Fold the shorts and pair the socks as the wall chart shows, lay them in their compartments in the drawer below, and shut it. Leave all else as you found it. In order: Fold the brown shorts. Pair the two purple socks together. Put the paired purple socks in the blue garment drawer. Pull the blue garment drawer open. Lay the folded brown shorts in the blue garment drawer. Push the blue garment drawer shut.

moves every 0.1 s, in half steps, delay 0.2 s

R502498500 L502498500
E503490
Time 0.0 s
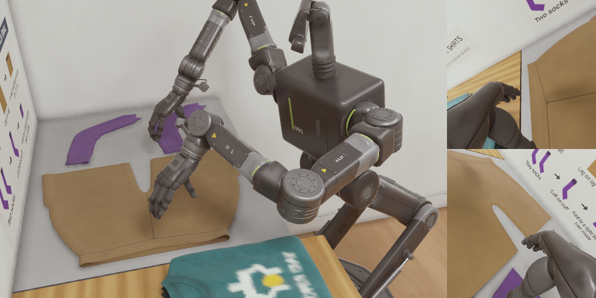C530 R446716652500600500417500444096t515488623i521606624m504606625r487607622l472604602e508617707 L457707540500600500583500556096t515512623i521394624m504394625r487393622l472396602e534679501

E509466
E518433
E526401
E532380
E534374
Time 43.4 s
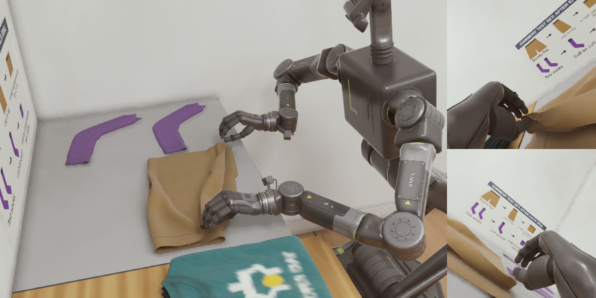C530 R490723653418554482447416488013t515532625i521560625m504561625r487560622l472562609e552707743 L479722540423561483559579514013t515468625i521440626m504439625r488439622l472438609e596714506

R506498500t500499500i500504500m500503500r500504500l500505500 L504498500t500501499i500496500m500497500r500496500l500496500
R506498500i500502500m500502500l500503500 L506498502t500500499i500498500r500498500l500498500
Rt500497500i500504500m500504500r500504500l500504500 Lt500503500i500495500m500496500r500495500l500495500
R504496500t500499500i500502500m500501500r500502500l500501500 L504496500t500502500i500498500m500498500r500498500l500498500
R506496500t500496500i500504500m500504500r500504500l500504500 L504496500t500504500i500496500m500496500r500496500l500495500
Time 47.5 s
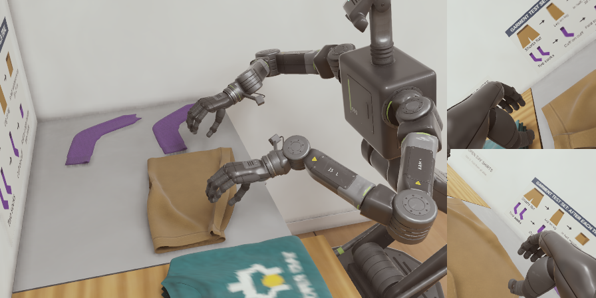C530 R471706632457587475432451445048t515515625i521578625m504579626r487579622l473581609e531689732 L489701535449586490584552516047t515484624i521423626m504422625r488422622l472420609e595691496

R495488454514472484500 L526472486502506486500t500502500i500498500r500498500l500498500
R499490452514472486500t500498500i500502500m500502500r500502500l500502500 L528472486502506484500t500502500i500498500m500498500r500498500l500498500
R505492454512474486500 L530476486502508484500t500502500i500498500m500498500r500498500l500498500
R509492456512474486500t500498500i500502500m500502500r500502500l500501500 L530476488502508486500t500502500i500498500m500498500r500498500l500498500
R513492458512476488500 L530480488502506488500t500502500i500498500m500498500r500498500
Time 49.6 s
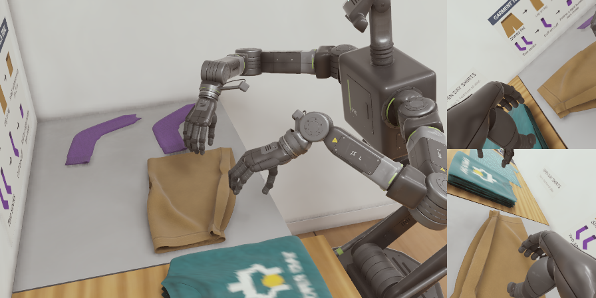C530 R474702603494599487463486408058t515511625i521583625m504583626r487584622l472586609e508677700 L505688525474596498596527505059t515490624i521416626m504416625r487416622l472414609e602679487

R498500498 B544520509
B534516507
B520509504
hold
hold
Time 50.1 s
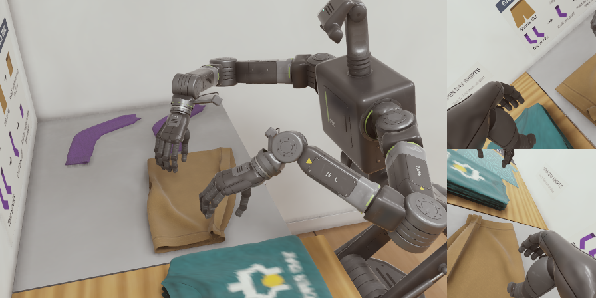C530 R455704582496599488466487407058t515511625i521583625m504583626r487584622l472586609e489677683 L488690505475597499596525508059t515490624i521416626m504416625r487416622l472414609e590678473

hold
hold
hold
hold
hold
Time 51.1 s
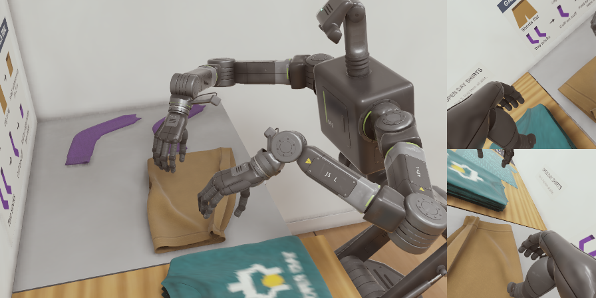C530 R456703582495599487466486407058t515511625i521583625m504583626r487584622l472586609e489677683 L489689506474597498596526508059t515490624i521416626m504416625r487416622l472414609e589679473

R516510469504480498500
R518514463504476498500
R518518457506474500500
R518522451506474500500
R521528445506472498500
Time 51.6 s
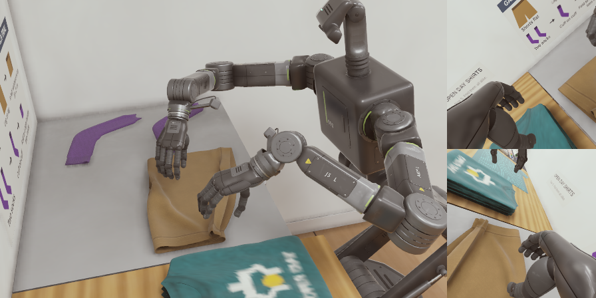C530 R459706575498600490481490402058t515511625i521583625m504583626r487584622l472586609e487678673 L489689506474597498596526508059t515490624i521416626m504416625r487416622l472414609e589679473

R519530441506470498500
R519530439506472500500
R519530439506474500500
R517532441504478500500e508504424
R515534441504482500500
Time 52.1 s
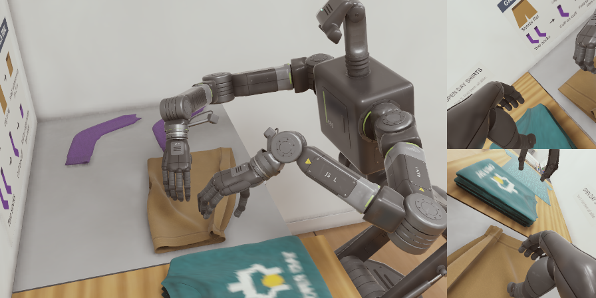C530 R464714559500600497507496400058t515511625i521583625m504583626r487584622l472586609e487681654 L489689506474597498596526508059t515490624i521416626m504416625r487416622l472414609e589679473

R511530448502486502500
R510526456502488502500
R507514476
R504504494
hold
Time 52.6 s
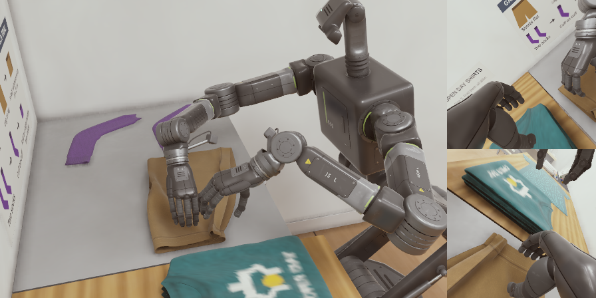C530 R467723545500600500522500402058t515511625i521583625m504583626r487584622l472586609e490683638 L489689506474597498596526508059t515490624i521416626m504416625r487416622l472414609e589679473

hold
hold
R502496502500498500500
R499496516500502500500
R498498538500506500500
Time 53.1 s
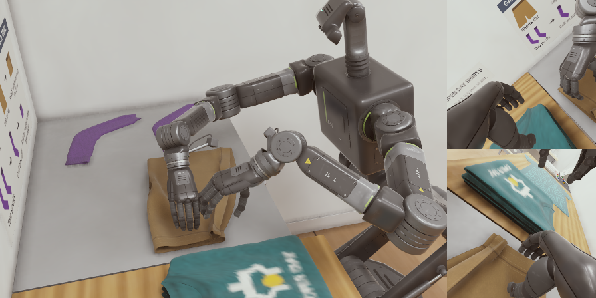C530 R467723545500600500522500402058t515511625i521583625m504583626r487584622l472586609e490683638 L489689506474597498596526508059t515490624i521416626m504416625r487416622l472414609e589679473

R499500556500510500500
R501498558500510500500
R501498556500510500500e491500562
R503500552500510500500
R506500548500510500500
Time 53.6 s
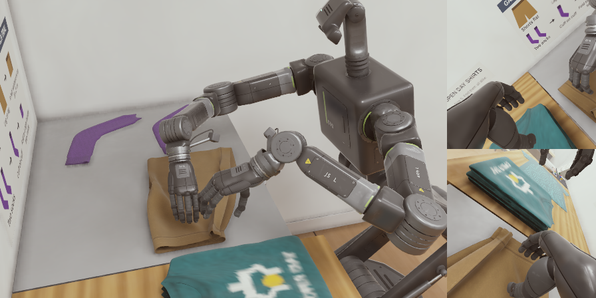C530 R467723556500600500516500401058t515511625i521583625m504583626r487584622l472586609e487684653 L489689506474597498596526508059t515490624i521416626m504416625r487416622l472414609e589679473

R506502546500512500500
R506504542500510500500
R508506540500510498500
R508510538500508500500
R508516538500508500500
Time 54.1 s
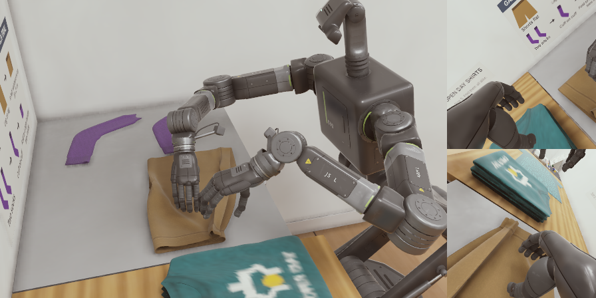C530 R468724567500600500506500400058t515511625i521583625m504583626r487584622l472586609e487686666 L489689506474597498596526508059t515490624i521416626m504416625r487416622l472414609e589679473

R510520535500508500500
R513520531500508500500
R517516527500506500500
R521508521
R523504515500502500500
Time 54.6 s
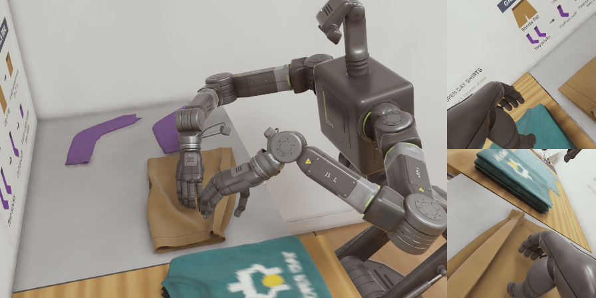C530 R470729576499600500498500400058t515511625i521583625m504583626r487584622l472586609e489688676 L489689506474597498596526508059t515490624i521416626m504416625r487416622l472414609e589679473

R527502511e503496514
R530502509
R528500509
R528500509
R528498509
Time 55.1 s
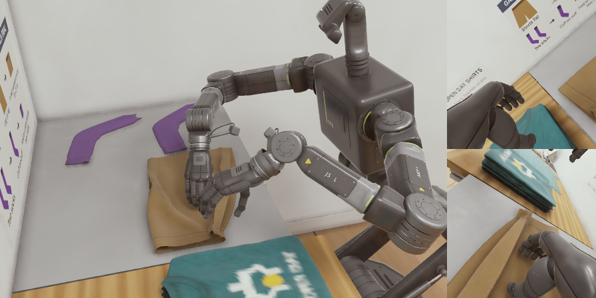C530 R477731579499600500497500400058t515511625i521583625m504583626r487584622l472586609e490688680 L489689506474597498596526508059t515490624i521416626m504416625r487416622l472414609e589679473

R530498509
R530498509
R530498509
R528498509
R528498509
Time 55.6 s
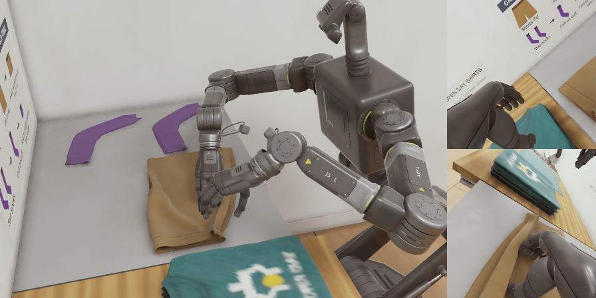C530 R484731581499600500497500400058t515511625i521583625m504583626r487584622l472586609e491689683 L489689506474597498596526508059t515490624i521416626m504416625r487416622l472414609e589679473

R528498509
R530500509
R530500509
R528498507
R528498507
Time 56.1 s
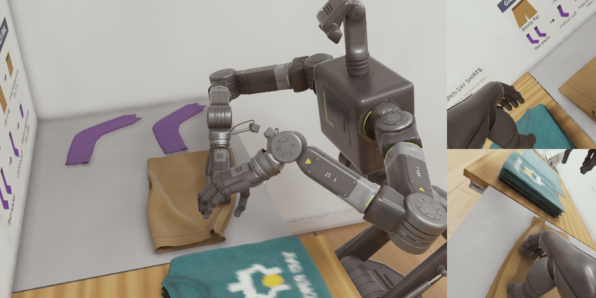C530 R492731583499600500497500400058t515511625i521583625m504583626r487584622l472586609e492690685 L489689506474597498596526508059t515490624i521416626m504416625r487416622l472414609e589679473

R522498507
R512498505e500494504
hold
hold
hold
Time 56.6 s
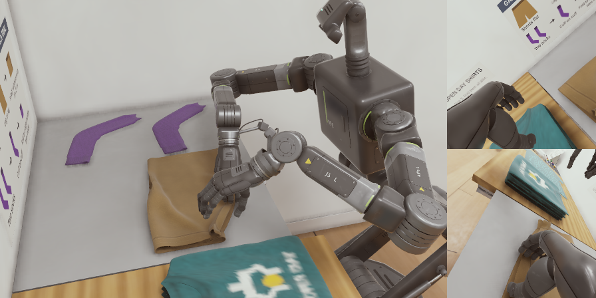C530 R497731584499600500497500400058t515511625i521583625m504583626r487584622l472586609e492689686 L489689506474597498596526508059t515490624i521416626m504416625r487416622l472414609e589679473

R494478494
R487458485500498498500
R479450477500496500500
R473458471500496500500t500499500i500501500m500501500r500501500l500501500
R468472462500494500500
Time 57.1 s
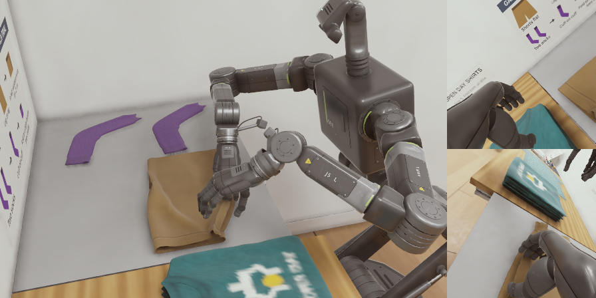C530 R495726582500600500498500400058t515511625i521583625m504583626r487584622l472586609e490686683 L489689506474597498596526508059t515490624i521416626m504416625r487416622l472414609e589679473

R462488454500490500500t500498500i500502500m500502500r500502500l500502500
R457496444498488500500
R451496436498488500500t500497500i500502500m500502500r501502500l501502500
R449498431500488500500
R449498431500488502500i500502500m500502500r500502500
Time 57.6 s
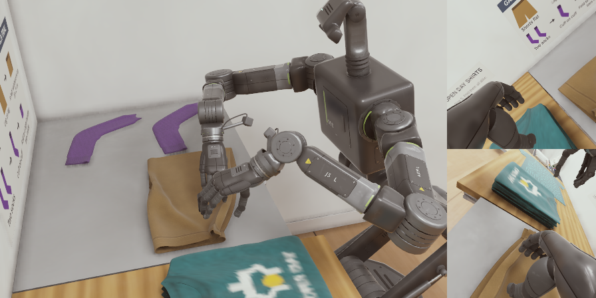C530 R484721569501600500506500400061t515509625i521585625m504585626r487586622l472588609e487685667 L489689506474597498596526508059t515490624i521416626m504416625r487416622l472414609e589679473

R451498438498490502500
R455500448498490502500
R460508458498490502500e507494436
R468520466500490502500l500501500
R473530475500492502500
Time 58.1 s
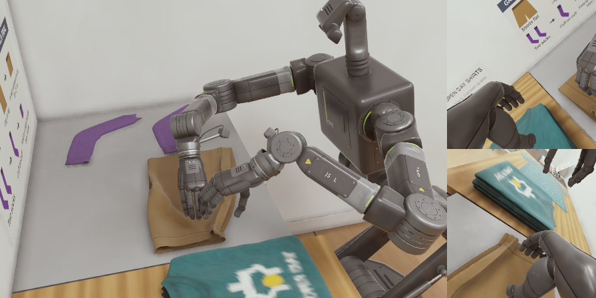C530 R471722552501600500517500401065t515507625i521587625m504587626r487588622l473589609e488684647 L489689506474597498596526508059t515490624i521416626m504416625r487416622l472414609e589679473

R481534481498494500500
R489524489
hold
R502498502500500502500
R502496504
